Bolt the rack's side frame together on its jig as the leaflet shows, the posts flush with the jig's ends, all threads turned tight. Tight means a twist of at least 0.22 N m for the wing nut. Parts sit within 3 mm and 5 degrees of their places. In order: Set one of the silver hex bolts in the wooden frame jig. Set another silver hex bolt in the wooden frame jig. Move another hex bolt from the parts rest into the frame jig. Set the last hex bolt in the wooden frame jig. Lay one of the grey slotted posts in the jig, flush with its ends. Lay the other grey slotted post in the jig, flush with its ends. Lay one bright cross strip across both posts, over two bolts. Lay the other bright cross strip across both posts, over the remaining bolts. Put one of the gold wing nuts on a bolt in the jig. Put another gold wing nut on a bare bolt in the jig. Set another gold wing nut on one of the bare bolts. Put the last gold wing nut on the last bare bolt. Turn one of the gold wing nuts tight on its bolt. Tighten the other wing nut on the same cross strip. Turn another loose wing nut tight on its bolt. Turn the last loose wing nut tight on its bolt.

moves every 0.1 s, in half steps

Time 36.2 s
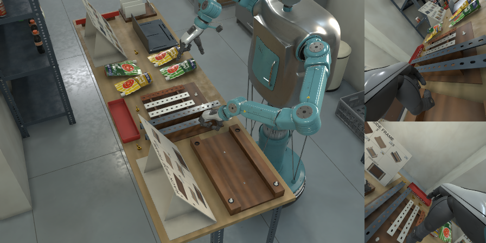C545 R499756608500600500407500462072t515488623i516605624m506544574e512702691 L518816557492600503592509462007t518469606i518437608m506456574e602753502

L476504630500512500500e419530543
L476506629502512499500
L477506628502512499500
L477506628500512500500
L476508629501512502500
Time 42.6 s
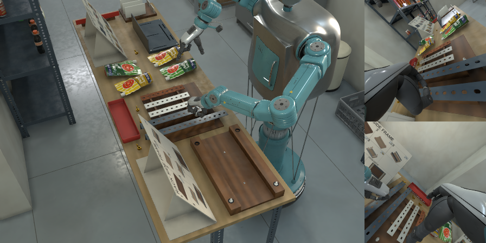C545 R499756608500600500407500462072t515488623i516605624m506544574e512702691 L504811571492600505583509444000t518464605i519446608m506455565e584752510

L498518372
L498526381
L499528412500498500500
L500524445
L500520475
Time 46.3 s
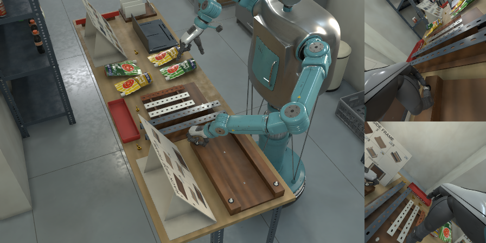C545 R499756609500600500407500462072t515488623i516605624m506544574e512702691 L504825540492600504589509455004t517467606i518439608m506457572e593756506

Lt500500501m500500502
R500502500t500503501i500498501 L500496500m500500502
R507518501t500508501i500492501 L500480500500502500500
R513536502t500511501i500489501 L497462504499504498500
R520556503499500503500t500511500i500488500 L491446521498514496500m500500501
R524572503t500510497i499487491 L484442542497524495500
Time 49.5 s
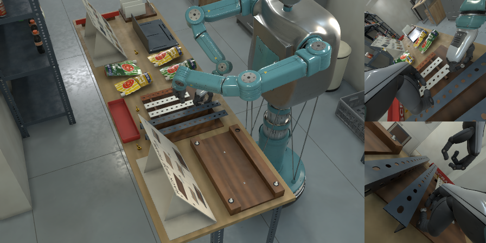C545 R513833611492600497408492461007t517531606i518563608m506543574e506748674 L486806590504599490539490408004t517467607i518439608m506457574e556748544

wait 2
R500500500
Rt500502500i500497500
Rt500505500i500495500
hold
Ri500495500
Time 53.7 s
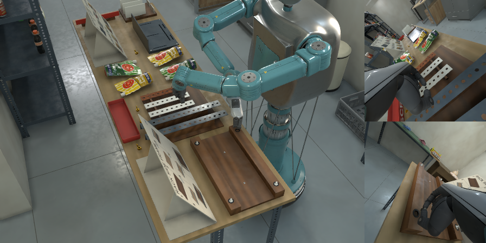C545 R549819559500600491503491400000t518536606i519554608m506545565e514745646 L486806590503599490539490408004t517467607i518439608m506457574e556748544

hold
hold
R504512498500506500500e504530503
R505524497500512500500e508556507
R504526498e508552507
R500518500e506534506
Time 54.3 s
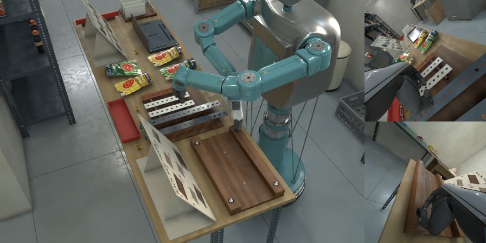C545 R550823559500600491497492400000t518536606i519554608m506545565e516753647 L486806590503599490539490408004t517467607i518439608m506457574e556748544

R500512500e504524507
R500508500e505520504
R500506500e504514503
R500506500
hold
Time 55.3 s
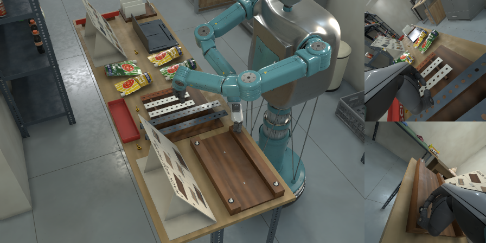C545 R550826559500600491498491400000t518536606i519554608m506545565e516758649 L486806590504599490539490408004t517467607i518439608m506457574e556748544

Ri500501500
Rt500498500i500502500
Rt500498501i500503500
Rt500497501i500503500
Rt500498500i500505500m500500502
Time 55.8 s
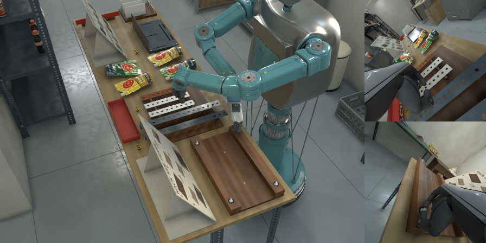C545 R550826559500600491498491400003t518533607i519557608m506545565e516758649 L486806590504599490539490408004t517467607i518439608m506457574e556748544

Rt500500499i499504500m500499505
Rt500501500m500500506
Rm500500506
Rm500500504
hold
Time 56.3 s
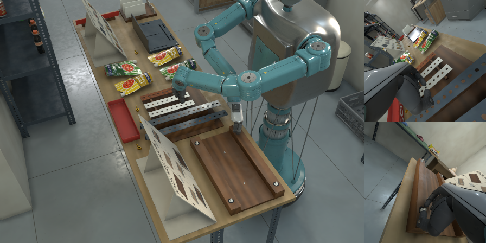C545 R550826559500600491498491400005t518533607i518561608m506544573e516758649 L486806590504599490539490408004t517467607i518439608m506457574e556748544

hold
Rm500500501 Lt501509510i502507502m499503504
Lm499498509
Lt501510509i502507502m499496510
Lt499513507i501508501m500495510
Lt498514506i500508501m500496509
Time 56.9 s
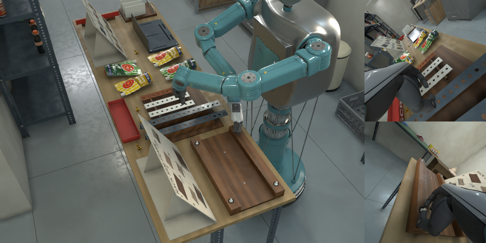C545 R550826559500600491498491400005t518533607i518562608m506544574e516758649 L486806590504599490539490408012t518478617i520446611m505455584e556748544

Lt498515504i500507500m500498507
Lt499512503i500503502m500499506
Lt499509502i500500503m500500505
Lt499506501i500498503m500500505
Lt499505501i500497504m500500505
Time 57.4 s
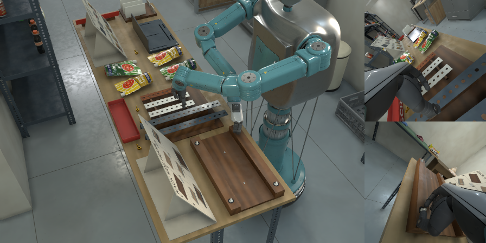C545 R550826559500600491498491400005t518533607i518562608m506544574e516758649 L486806590504599490539490408031t516498624i520453614m505453596e556748544

Li500497504m500499505
Lt500503500i500497503m499499505
R500496500 L500502500i500496504m499499505
R498480501 L500514500i500496503m500499505
R494462506500498500500 L499528503i500496503m500499505
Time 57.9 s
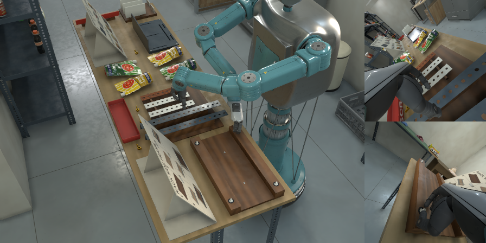C545 R550824559500600491497491400005t518533607i518562608m506544574e516757649 L486807590504599490539490408038t515502624i520447620m505451604e556748544

R477456526501494502500 L499534503i501496503m500499505
R457460548503488501500 L499532503m500498505
R437468572504484498500e457434573 L501524502i500496502m500498505
R420474588504480498500e460424587 L500514500i500496502m500498505
R413482596504478500500e469422591 L500508500m500498505
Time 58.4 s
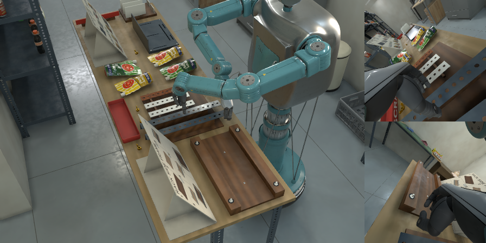C545 R537814573501600493509493401005t518533607i518562608m506544574e507743663 L486814591504599490538490408043t515502624i521441624m505449612e556752546

R414488598504478500500e481416583 Lm500497505
R417490594503480501500e490428571 Lm500497505
R417490587503482501500e494480587 Lm500497504
R418494589504482500500e499532605 Lm500497504
R417498596504480500500e506548601 L498500501m500496504
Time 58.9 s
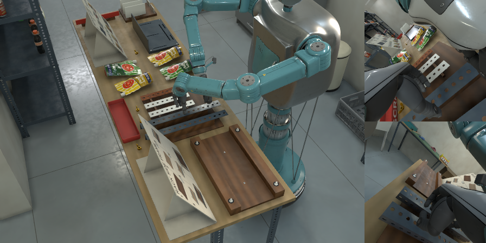C545 R515812598501600496526496404005t518533607i518562608m506544574e504734687 L486814591503599490539490408046t515502624i521439625m505444620e556752546

R427498584503480501500e510534578 Lm499496504
R447498562503484501500 Lm499496504
R466500538503490501500
R478500523 Lm500499501
R489500513501498502500
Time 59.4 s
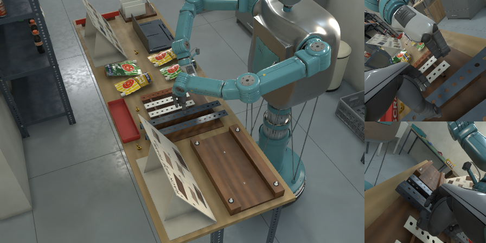C545 R502811612501600498537497407005t518533607i518562608m506544574e506740700 L486814591504599490539490408049t515503624i521439625m504439625e556753546

R496500505500498500500
hold
hold
L500518500
L498536501
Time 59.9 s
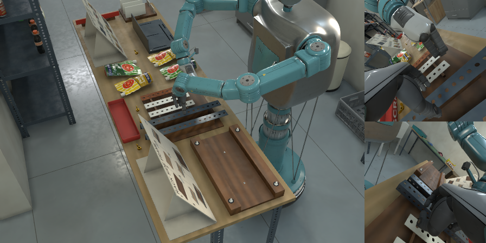C545 R501811613501600498538497408005t518533607i518562608m506544574e506740700 L486816591504599490539490408049t515503624i521439625m504439625e556753546

L498538501
L499530498
L500522500
L500516500
L500510500
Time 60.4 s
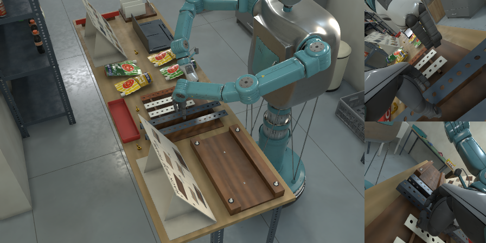C545 R501811613501600498538497407005t518533607i518562608m506544574e506740700 L486823591504599490539490408049t515503624i521439625m504439625e556757550

hold
hold
hold
Lt500487500i500508499m500509498
hold
Li500508499
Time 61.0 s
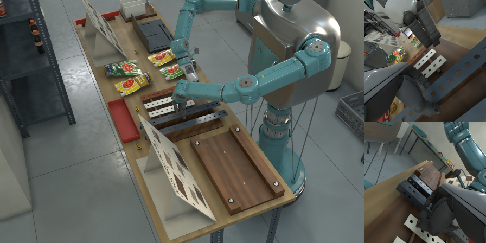C545 R501811613501600498538497407005t518533607i518562608m506544574e506740700 L486824591504599490539490408036t515495624i521444625m504445624e556758550

Lt500490500i500505499m501505499
Lt500485499i499508498m501507498
Lt500481499i499510497m501510497
Lt499479499i498512496m501512495
L500502500t498481500i498514494m500513493
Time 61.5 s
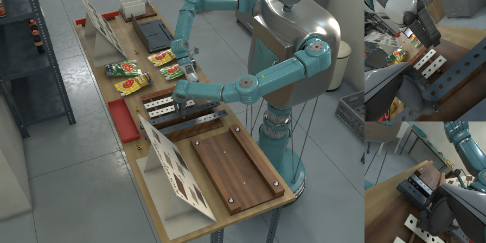C545 R501811613501600498538497407005t518533607i518562608m506544574e506740700 L486824591503599490539490408033t515493624i521446625m505446625e556758550

Lt498483501m500514492
L499502498499500498500
hold
hold
L502494499
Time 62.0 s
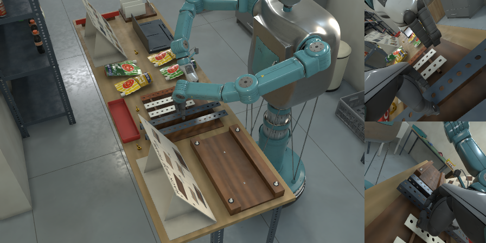C545 R501811613501600498538497407005t518533607i518562608m506544574e506740700 L486824591504599490538490408033t513498625i519449624m507449624e556758551

L502488499
L500482500
L498478501
L499478503
L497482504
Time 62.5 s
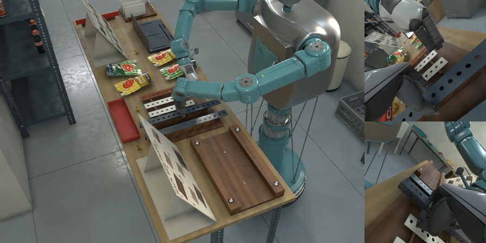C545 R501811613501600498538497407005t518533607i518562608m506544574e506740700 L486821591504599490538489408033t513497625i519449624m507449624e556756549

hold
L499490503e497490499
Le499490498
hold
hold
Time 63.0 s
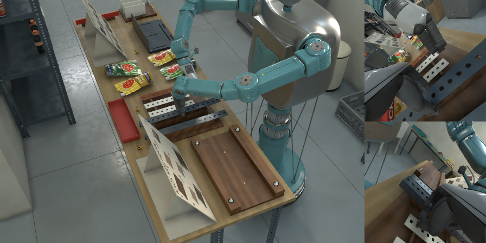C545 R501811613501600498538497407005t518533607i518562608m506544574e506740700 L485819592504599490538489408033t513498625i519449624m507449624e555755549

hold
hold
L500490500
L500480500
L500468500
L504460498500502500500
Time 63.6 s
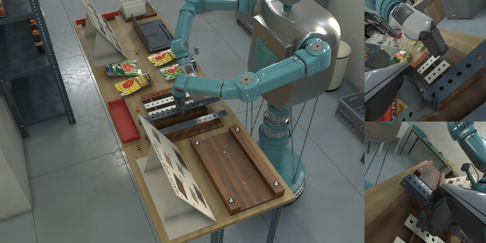C545 R501811613501600498538497407005t518533607i518562608m506544574e506740700 L485815592504599490538490408033t513497625i519449624m507449624e555753548

L518458486500510500500
L537462471500520500500
L557470458500530500500e528488433
L570478449500536500500e536490427
L576486443500538500500e541494428
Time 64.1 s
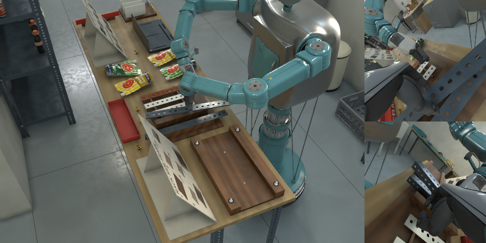C545 R501811613501600498538497407005t518533607i518562608m506544574e506740700 L498807582501599490516490402033t513497625i519449624m507449624e561749534

L576488443502538499500e544496434
L577490445502538499500e545498440
L579492444502538499500e547498443
L578494443500538500500e548500450
L578496443499538498500e548498454
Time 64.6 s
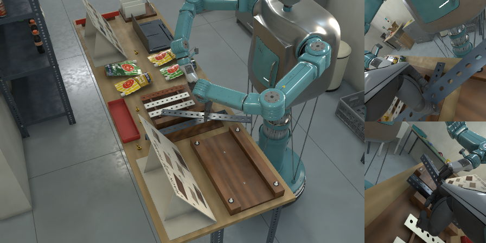C545 R501811613501600498538497407005t518533607i518562608m506544574e506740700 L519805567496600491482490402033t513498625i519449624m507449624e574749518

L576496443499538498500e548498459
L576496443502538499500e551496459
L576498443502538499500e552492461
L578500443499538498500e552494466
L576498443499538498500e553494467
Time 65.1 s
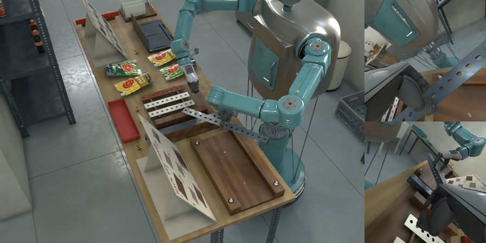C545 R501811613501600498538497407005t518533607i518562608m506544574e506740700 L539805552493600493450490414033t513498625i519449624m507449624e588748507

L576498443502538499500e558494469
L576500443502538499500e557492472
L576502443499538498500e559492475
L576504443499538498500e558490478
L576504443500538500500e562488481
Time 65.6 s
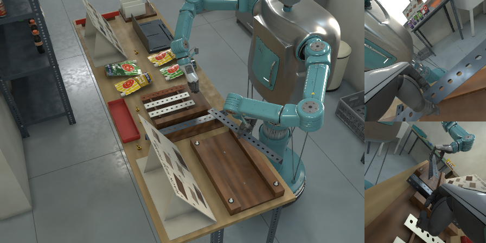C545 R501811613501600498538497407005t518533607i518562608m506544574e506740700 L559806537492600496423491437033t513497625i519449624m507449624e603746500

L576506443502536499500e561488483
L573508445501536497500
L556508457499528498500
L539508470500520500500
L522506486500512500500
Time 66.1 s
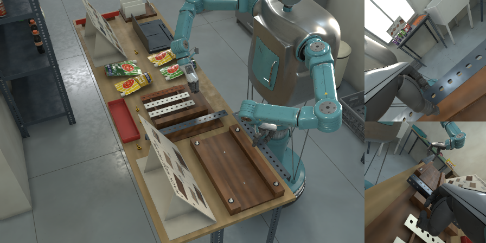C545 R501811613501600498538497407005t518533607i518562608m506544574e506740700 L574809527491600499410492457033t512497625i519449624m507449624e618744497

L511504492499506498500
L505502497
L502502499498502501500
hold
L500498500500500500500
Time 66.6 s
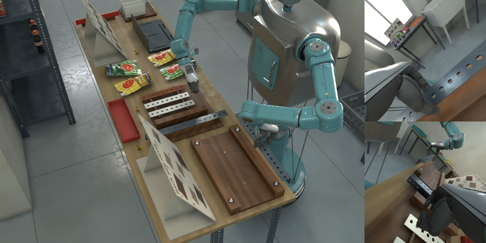C545 R501811613501600498538497407005t518533607i518562608m506544574e506740700 L575810525491600499408492461033t512497625i519449624m507449624e619744497

hold
hold
hold
L489516492502498499500
L479534486504496498500
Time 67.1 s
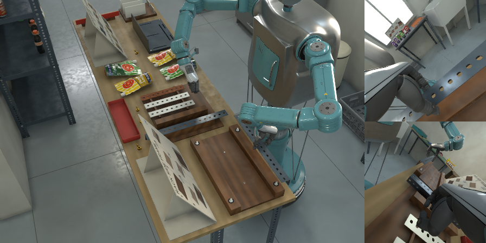C545 R501811613501600498538497407005t518533607i518562608m506544574e506740700 L574812524493600500409493459033t512497625i519449624m507449624e618745497

L483540489
L491534496
R501500502 L497526499
L498520501
L498514501
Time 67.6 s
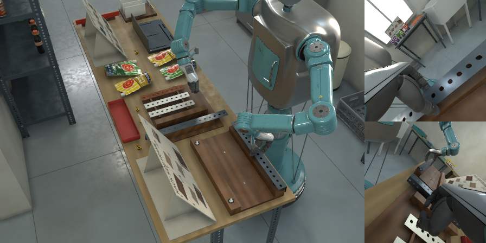C545 R501811613501600498538497407005t518533607i518562608m506544574e506740700 L572821523493600501409494459033t512497625i519449624m507449624e614749498

L500510500
L500508500
L500508500
L500504500
L500502500
L500502500
